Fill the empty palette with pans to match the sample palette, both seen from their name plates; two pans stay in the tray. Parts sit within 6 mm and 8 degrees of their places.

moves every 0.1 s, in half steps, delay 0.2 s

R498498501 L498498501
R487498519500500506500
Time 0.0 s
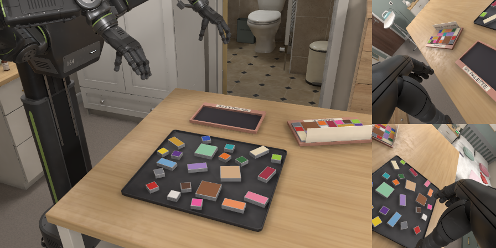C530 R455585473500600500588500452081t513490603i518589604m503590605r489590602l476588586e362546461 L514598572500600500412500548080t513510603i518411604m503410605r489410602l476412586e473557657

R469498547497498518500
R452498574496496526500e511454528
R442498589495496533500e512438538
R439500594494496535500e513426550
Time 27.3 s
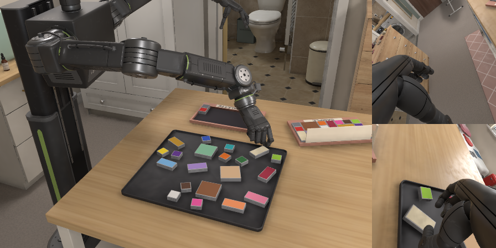C530 R542648477500600500552500415020t514517590i514562591m505537562r492534556l482533550e462577471 L538598612500600500400500503080t513510603i518411604m503410605r489410602l476412586e459564664

hold
R499520498500498500500
R499538498
R499548498e503540510
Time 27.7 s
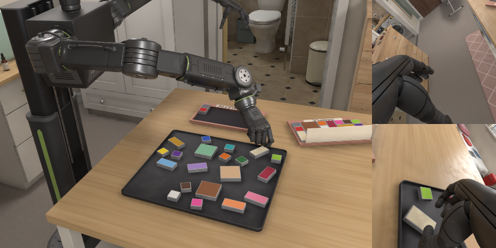C530 R542649476500600500552500415020t514517590i514562591m505537562r492534556l482533550e462578472 L537598612500600500400500503080t513510603i518411604m503410605r489410602l476412586e459564664

R499542498e505538509
R499528498e502528506
R497516499
R497508499
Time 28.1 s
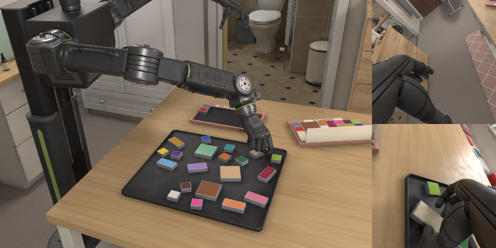C530 R542656476499600500553500415020t514517590i514562591m505537562r492534556l482533550e463583473 L538598612500600500400500503080t513510603i518411604m503410605r489410602l476412586e459564664

hold
hold
Rt500503500i500497500
Rt500505500i500495500
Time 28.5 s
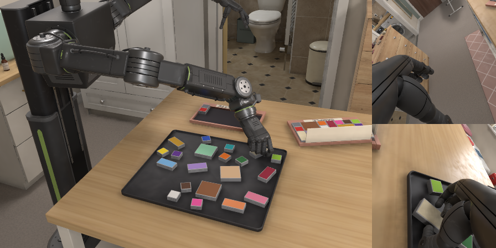C530 R542657476500600500553500415020t514517590i514562591m505537562r492534556l482533550e463584473 L538598612500600500400500503080t513510603i518411604m503410605r489410602l476412586e459564664

Ri500495500
Ri500495500
Rt500498500i500499500
Rt500501499i501497499m500500499r500500499l500500499
Rt500504498i501495497m500500497r500500497l501500498
Rt501506498i501494497
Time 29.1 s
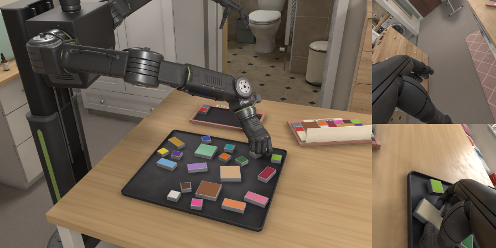C530 R542657476500600500553500415015t514519591i514558592m505537562r492534556l482533550e463584473 L537598612500600500400500503080t513510603i518411604m503410605r489410602l476412586e459564664

R497496499t501506498i501493498m500500497l501500498
R497488499t501507498m500500497r500500498l501500498
R496474499r500500498
R490458507500496500500m500500497r500500498l500500498
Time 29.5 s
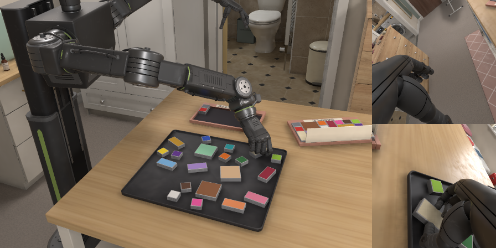C530 R542657476500600500553500415013t514521590i514557591m505537559r492533553l483533548e462584473 L538598612500600500400500503080t513510603i518411604m503410605r489410602l476412586e459564664

R481444520500492500500
R464442545500484500500t500506498m500500498r500500498l500500498
R444448570500478500500m500500498r500500498
R428464591500472500500
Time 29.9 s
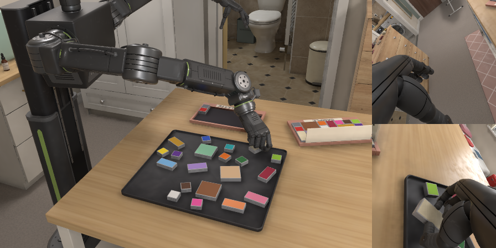C530 R541650478500600500555500416013t515521590i515557592m505537555r492533551l482533545e461578470 L538598612500600500400500503080t513510603i518411604m503410605r489410602l476412586e459564664

R416480608500470500500
R410490616501468502500m500501499r500501499l500501499e494456502
R407496619501468502500e501454518
R407500619501468502500e504456526
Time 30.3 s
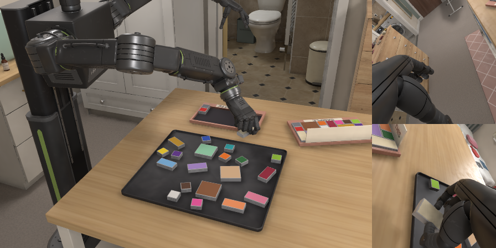C530 R530645492501600499566499425013t514521590i515557592m505537554r492533549l482533544e459570466 L537598612500600500400500503080t513510603i518411604m503410605r489410602l476412586e459564664

R406500617501468502500e507458537
R407500619501468502500r500501499l500501499e512458553
R406502617501468502500e514464560
R409508612501468502500e515474562
